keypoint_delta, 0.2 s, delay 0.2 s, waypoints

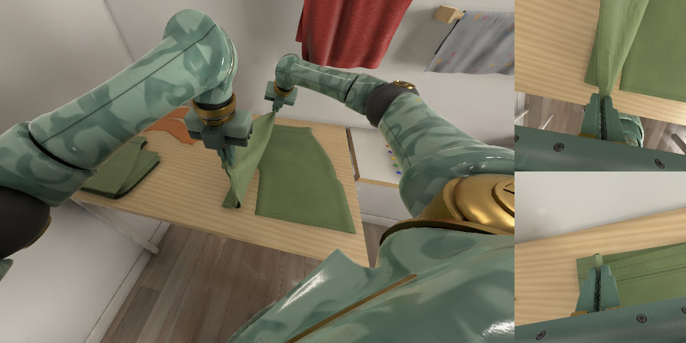R 78 365 671, -9 86 50, 98 17 -14, 4. L -66 276 280, 2 100 10, 97 0 -23, 4. Base. Head -34 49. Camera 1269, 0 75 66, 100 0 0

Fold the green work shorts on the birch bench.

R499500500505501500496500501 L500500500495500501504500499 B497497500 E500500
